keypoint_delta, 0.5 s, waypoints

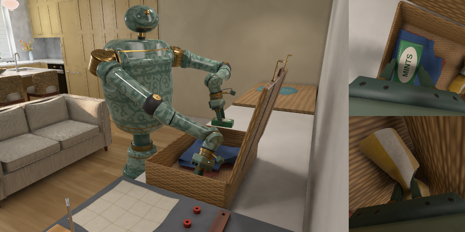R 77 586 910, -39 84 -37, -57 -54 -62, 18. L 245 419 1243, 23 97 -10, -40 0 -92, 54. Base. Camera 1405, 0 30 95, 100 1 0

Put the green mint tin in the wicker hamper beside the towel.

R498497499518514521489490487 L500500500505499512495500489
